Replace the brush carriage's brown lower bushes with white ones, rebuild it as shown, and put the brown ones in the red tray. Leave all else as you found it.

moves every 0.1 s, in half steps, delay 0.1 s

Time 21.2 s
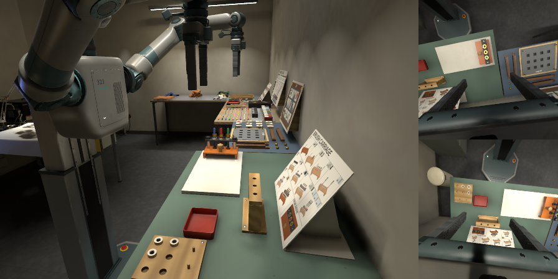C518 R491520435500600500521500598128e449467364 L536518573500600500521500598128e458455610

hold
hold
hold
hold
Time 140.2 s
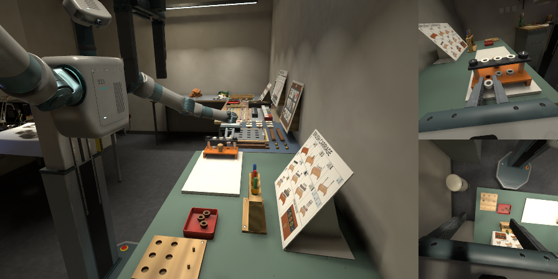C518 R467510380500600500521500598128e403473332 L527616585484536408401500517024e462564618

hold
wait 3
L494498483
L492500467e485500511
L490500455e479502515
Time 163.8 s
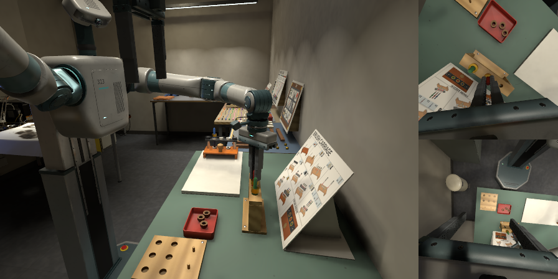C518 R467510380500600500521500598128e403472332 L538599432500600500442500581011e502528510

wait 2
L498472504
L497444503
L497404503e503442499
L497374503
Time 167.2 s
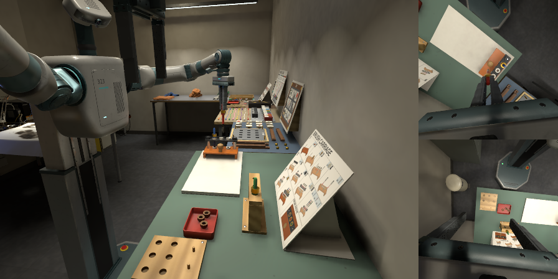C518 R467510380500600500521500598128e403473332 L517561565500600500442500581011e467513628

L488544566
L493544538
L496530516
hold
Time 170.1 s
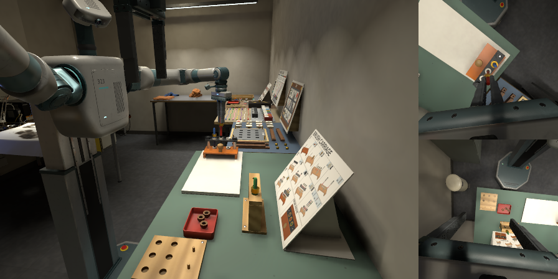C518 R467510380500600500521500598128e404473332 L516582576500600500442499581011e456519636

hold
L498514499
L498532499
L498552499
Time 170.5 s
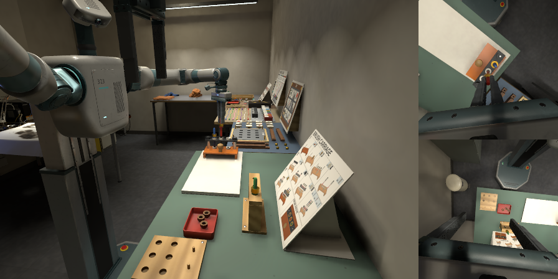C518 R467510380500600500521500598128e404473332 L516584576500600500442500581011e456520636

L498560499
L498560499
L497554501
L497542501
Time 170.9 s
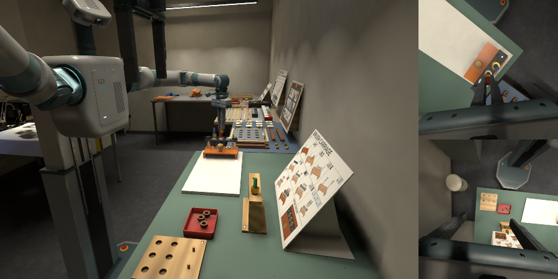C518 R467510380500600500521500598128e404473332 L516593576500600500442499581011e456522636

L497532501
L498518499
L496508498500500500518
hold
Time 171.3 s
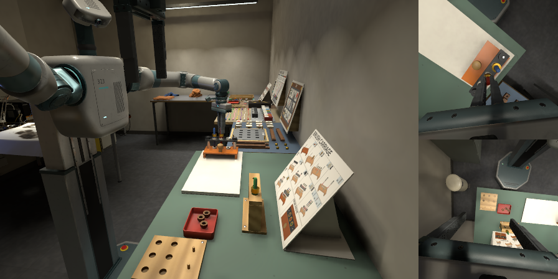C518 R467510380500600500521500598128e404473332 L516598576500600500442500581011e456524636

hold
L498498499
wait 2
L498474499e502486501
L498448499
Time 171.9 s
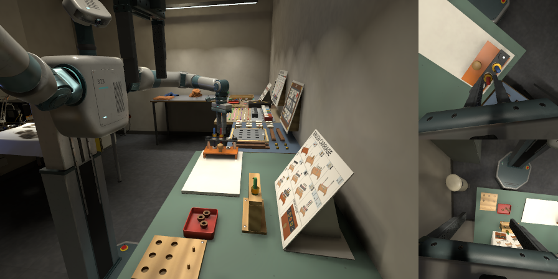C518 R467510380500600500521500598128e404473332 L516599576500600500442499581029e456524636

L499424493
L498420478
L503438445
L508462411
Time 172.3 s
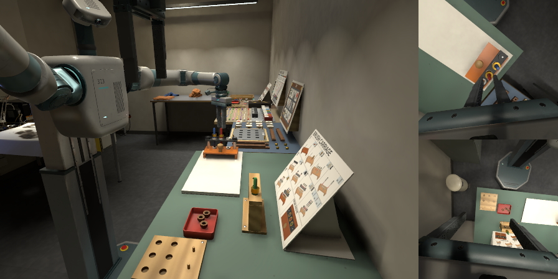C518 R467510380500600500521500598128e404473332 L516588574500600500442500581029e456521636

L512482380
L513494361e599508421
L514498350e603508410
L512500347e603508400
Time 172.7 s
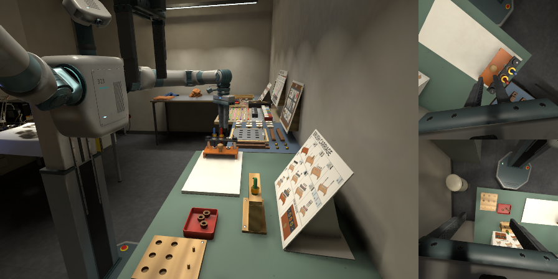C518 R467510380500600500521500598128e404472332 L518585559500600500442499581029e468521627

L513500346e599510394
L513500346e598508382
L515500346
L515500346
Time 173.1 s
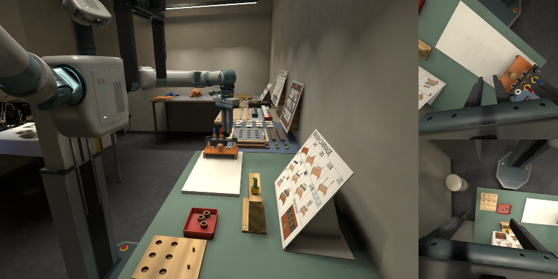C518 R467510380500600500521500598128e404472332 L521585532499600501442499581029e484522611

L515500346
L512500347
L512500347
L512500347e552504357
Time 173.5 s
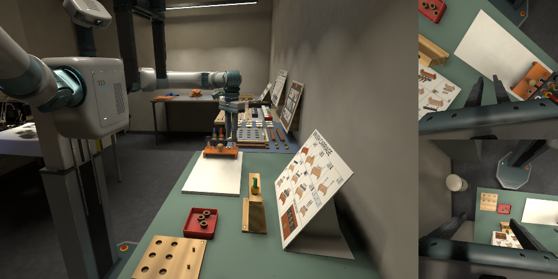C518 R467510380500600500521500598128e404473333 L524586511499600501442499581029e497524591

L513502346e544500354
L515502346
L514502348
L514500348
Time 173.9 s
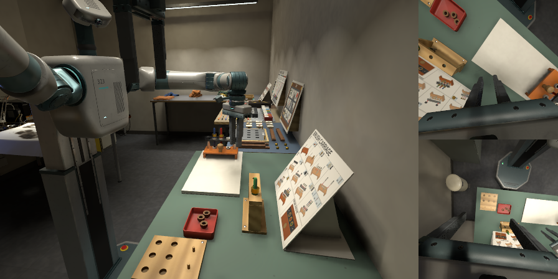C518 R467510380500600500521500598128e403472332 L527586487499600501442499581029e505524568

L514500348
L514500348
L514500348e493494342
L516500349497500497500e484492342
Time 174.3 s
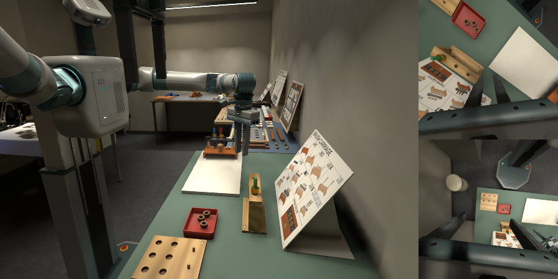C518 R467511380500600500521500598128e403473332 L530587459499600501442498581029e508524544

L515500351e475488339
L515500353
L515500362
L513500378
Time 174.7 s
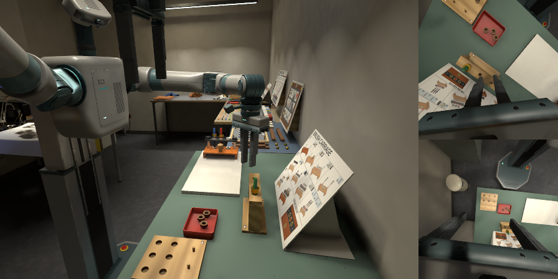C518 R467511380500600500521500598128e403473332 L533587435499600501442499581029e505522518

L511498405
L506498431
L504498463
L502498484
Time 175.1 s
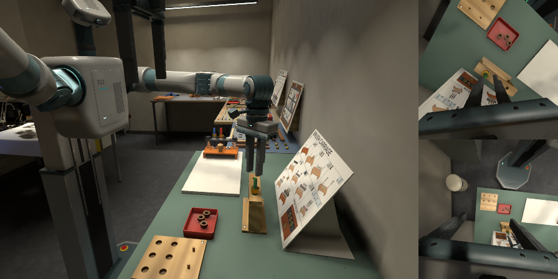C518 R467511380500600500521500598128e404473332 L534587419499600500442499581029e498521498

hold
hold
hold
hold
hold
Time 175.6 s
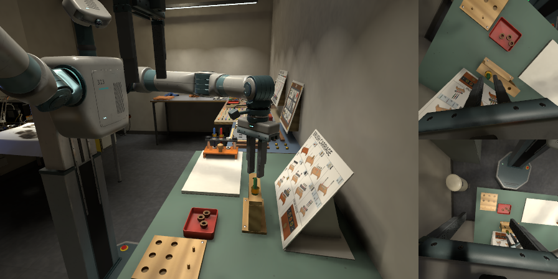C518 R467510380500600500521500598128e404472333 L535587418500600500442500581029e496521495

hold
L498498506
L497496507
hold
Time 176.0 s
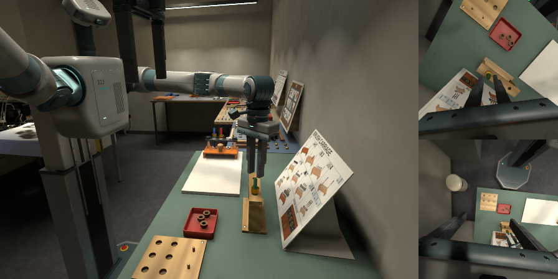C518 R467510380500600500521500598128e404473332 L535587418500600500442500581029e497521495

hold
L498498504
hold
hold
hold
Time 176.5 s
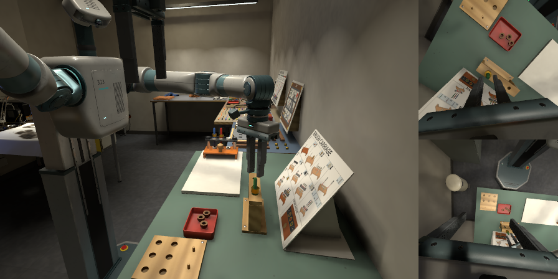C518 R467510380500600500521500598128e404473332 L535587418500600500442500581029e497521495

L498514504
L499530502
L499546502
L499554502
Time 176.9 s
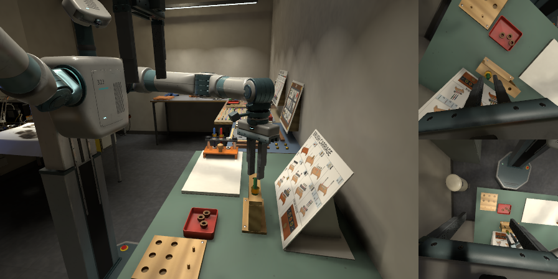C518 R467510380500600500521500598128e404473332 L535590418500600500442500581029e497522495

L498548504
L498540504
L498522504
hold
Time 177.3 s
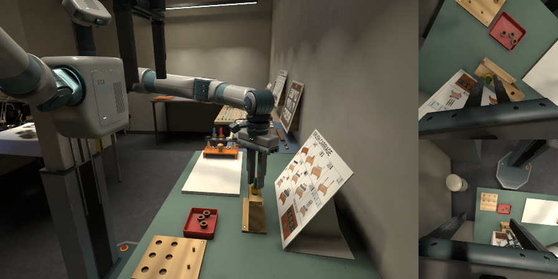C518 R467511380500600500521500598128e404473332 L535598418500600500442500581029e496527495

hold
hold
L497498503500500500471
hold
L497498503
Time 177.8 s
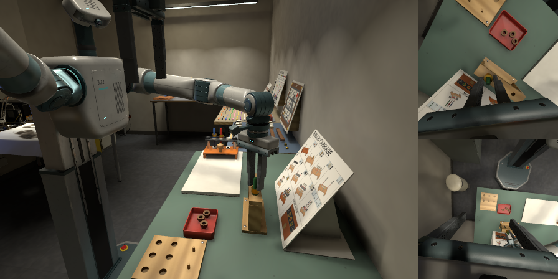C518 R467510380500600500521500598128e404473332 L535599418500600500442500581020e496528494

hold
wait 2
L497474503
L497446503e500466496
L498404504e502444496
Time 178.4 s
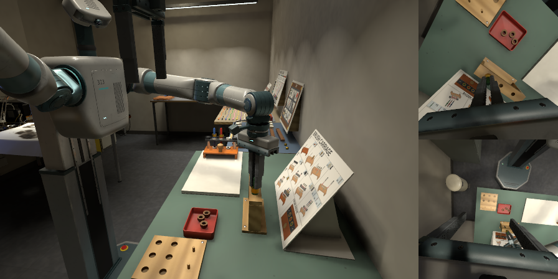C518 R467511380500600500521500598128e404473332 L535597418500600500442500581011e496528494

L498374504e500424494
L496356505
L495352507
L495368524
